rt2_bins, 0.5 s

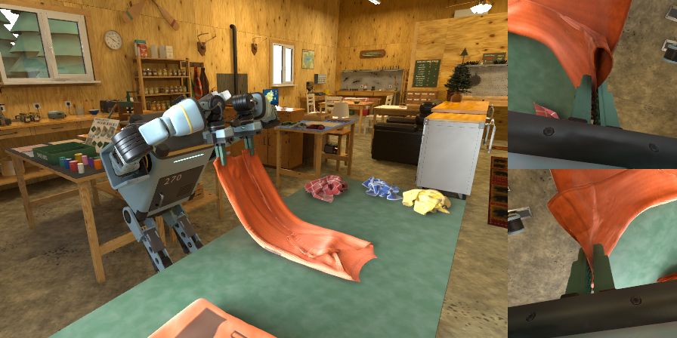R 474 -80 1078, 17 1 -99, 99 1 17, 5. L 470 91 1079, 17 0 -99, -99 0 -17, 5. Base. Camera 1233 -850 1374, -60 75 -29, 79 62 -2

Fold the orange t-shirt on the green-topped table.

0 128 128 128 128 128 128 255 128 128 128 128 128 128 255 37 128 129
